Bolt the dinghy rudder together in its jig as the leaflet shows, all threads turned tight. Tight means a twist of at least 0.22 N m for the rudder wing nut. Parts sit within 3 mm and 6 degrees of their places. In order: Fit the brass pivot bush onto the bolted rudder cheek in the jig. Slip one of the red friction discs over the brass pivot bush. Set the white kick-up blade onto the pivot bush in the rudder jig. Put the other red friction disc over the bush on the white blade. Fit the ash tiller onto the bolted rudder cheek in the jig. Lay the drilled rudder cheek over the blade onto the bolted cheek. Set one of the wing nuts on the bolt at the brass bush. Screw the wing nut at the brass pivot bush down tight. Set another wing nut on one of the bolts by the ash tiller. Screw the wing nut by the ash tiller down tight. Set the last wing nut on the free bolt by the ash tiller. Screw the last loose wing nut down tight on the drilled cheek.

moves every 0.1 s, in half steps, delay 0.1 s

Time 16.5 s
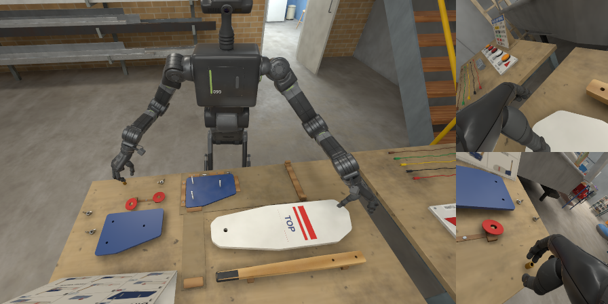C544 R370700412500600501429501430031t515524624i524570625m506570625r490540566l479539559e399658507 L628686359496599486403500524096t515512623i521394624m504394625r487393622l472396602e605651450

R462500495500508500500
hold
hold
hold
hold
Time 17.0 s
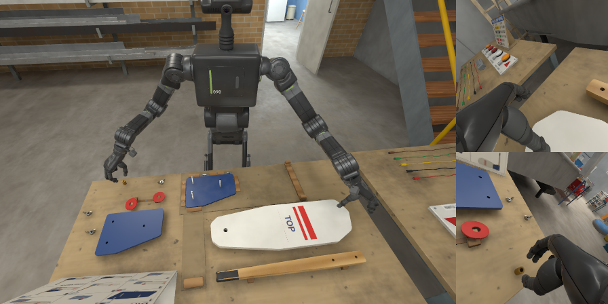C544 R365700412501600500426501433032t515523624i524570625m506570625r490540566l478539559e398658506 L629686359496599486403500524096t515512623i521394624m504394625r487393622l472396602e605651450

hold
R503520498
R506540499499498503500e512506504
R506546501e512506504
R503538501
R500520500
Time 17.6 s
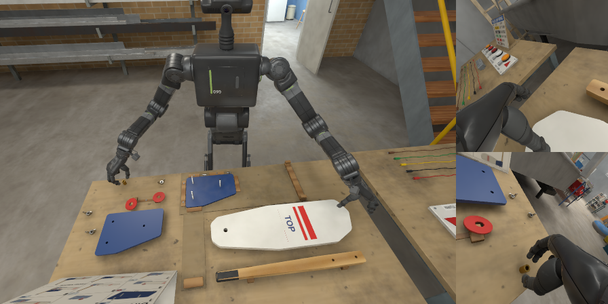C544 R366707412499600500427500432032t515523624i524570625m506570625r490540566l478539559e400659506 L629686359496599486403500524096t515512623i521394624m504394625r487393622l472396602e605651450

hold
R500500500
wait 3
Rt500505500i500495500m500495500
hold
Rt500505500i500495500m500495500
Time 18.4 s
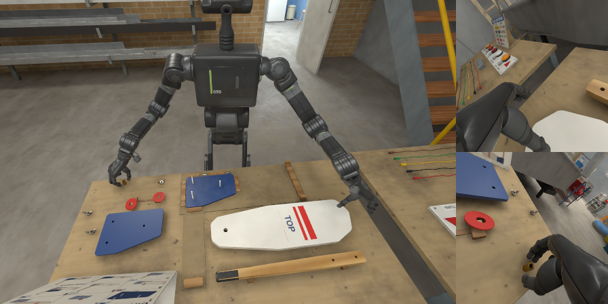C544 R366709412499600500427500432027t515526624i524568625m506568625r490540566l478539559e401660506 L628686359496599486403500524096t515512623i521394624m504394625r487393622l472396602e605651450

Rt500504500i500495500m500495500
Rt500504500i500495500m500495500
Rt500504500i500495500m500495500
Rt500504500i500495500m500495500
Rt500504500i500495500m500495500
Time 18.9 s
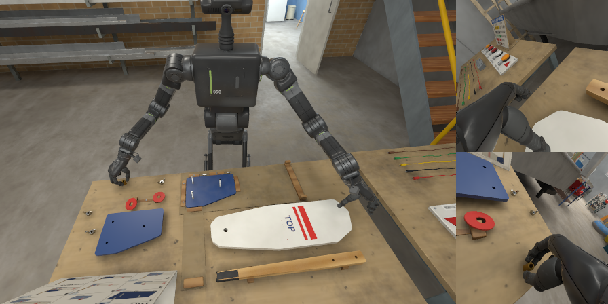C544 R366709412499600500427500432013t515532624i524560625m506560626r490540566l478539559e401660506 L629686359496599486403500524096t515512623i521394624m504394625r487393622l472396602e605651450

Rt500504500i500495500m500495500
Rt500501499i500499499m500499499
Rt501506498i499498499m500498498r500500499
Rt501511496i499496498m500496497r500500497l501500497
Rt501512496i499495498
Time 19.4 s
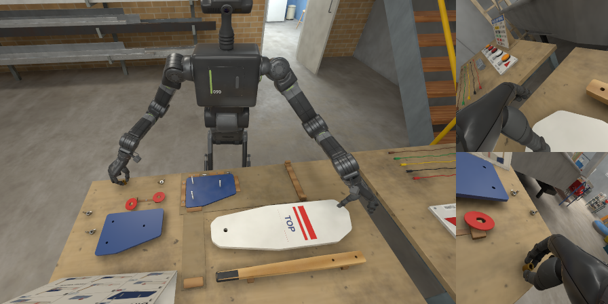C544 R366709412499600500427500432009t515533624i524558625m506558625r490540566l478539559e401660506 L629686359496599486403500524096t515512623i521394624m504394625r487393622l472396602e605651450

Rt501511497i499494498m500495498r500500497
Rr500500497l501500498
Rr500500497l500500498
Rr500500497l500500498
Rr500500497l500500498
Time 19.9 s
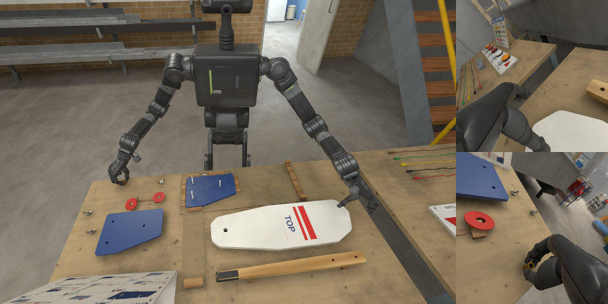C544 R366709412499600500427500432008t515535624i524558625m507557625r490540561l479539555e401660506 L628686359496599486403500524096t515512623i521394624m504394625r487393622l472396602e605651450

hold
Rr500501498l500501498
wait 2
R501486497r499501499l500501499
R503462498
R520440497500496500500
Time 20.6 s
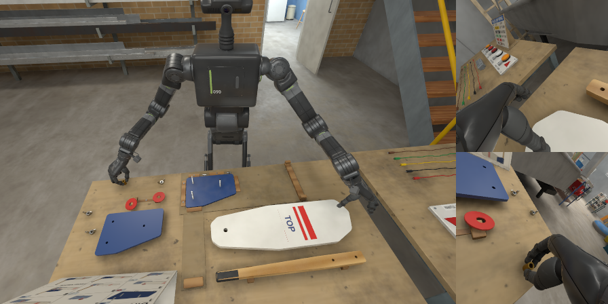C544 R367707412499600500427500432008t515535624i524558625m507557625r490541557l478541552e400659506 L628686359496599486403500524096t515512623i521394624m504394625r487393622l472396602e605651450

R545426496500488500500r500501499l500501499
R568424495500482500500
R582426496502480499500
R591440495502478499500r500501499e489494497
R601456492501474497500e493498493
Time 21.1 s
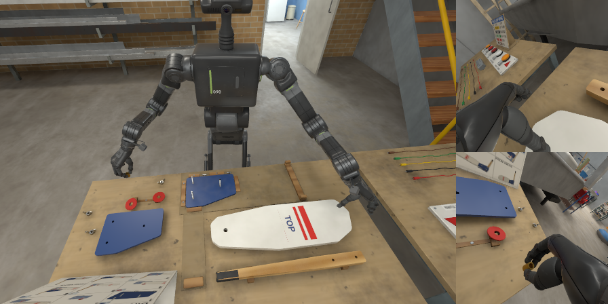C544 R381689411499600500436499423008t515535624i524558625m507557625r490542556l478542551e398657507 L629686359496599486403500524096t515512623i521394624m504394625r487393622l472396602e605651450

R608476492501472497500e501504490
R611488490499472498500e509512485
R611496485500474500500e512518474
R609500475502474499500
R608500468502472499500
